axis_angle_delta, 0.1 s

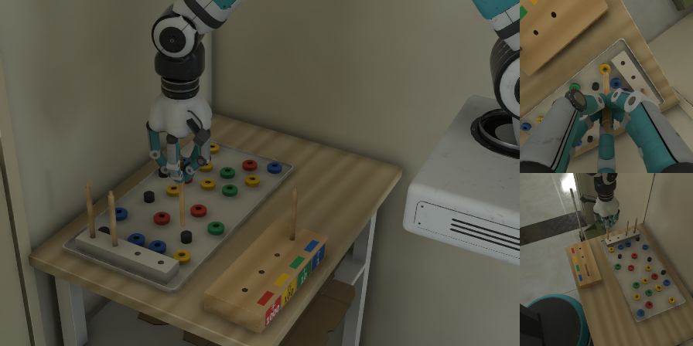R 561 159 209, 1 0 -100, 100 -4 1, 3, tips 0 -10 146, 10 -3 146, 6 8 146, -5 8 147, -9 -3 146. Base. Camera -53 1099 915, 38 -76 -53, -89 -46 3

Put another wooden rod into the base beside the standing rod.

position: -4.5 -2.1 0.2; rotation: -0.60 0.80 -0.05 0.5; gripper: 2.7; thumb: 0.0 2.4 -1.8; index: -3.4 1.0 -3.0; middle: -1.9 -2.7 -2.8; ring: 2.1 -2.9 -3.1; little: 3.3 1.1 -2.9
base: 0.0 0.0 0.0
